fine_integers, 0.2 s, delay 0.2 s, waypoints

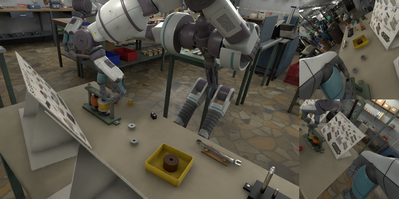R 574 -531 202, 0 0 -100, 94 35 0, 44, tips 21 26 153, 30 90 155, 6 90 154. L 685 -69 112, 0 0 -100, 36 -93 0, 5, tips 24 -40 133, 27 -77 135, 8 -55 93. Base. Camera 1152 531 514, -67 -57 -47, -67 74 7
57399,-53088,20210,-17922,-25779,-11,4418,2148,2579,15341,2955,9039,15489,608,9034,15436,68483,-6907,11238,-30879,-5677,65,528,2439,-4015,13327,2655,-7703,13491,843,-5463,9266,0,0,0

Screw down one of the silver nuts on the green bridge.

57294,-53183,20193,-18029,-25686,-74,4503,2147,2587,15342,2950,8996,15485,612,8991,15531,68288,-7178,11289,-30872,-5644,54,563,2447,-3951,13233,2626,-7622,13481,841,-5470,9282,14,10,-7
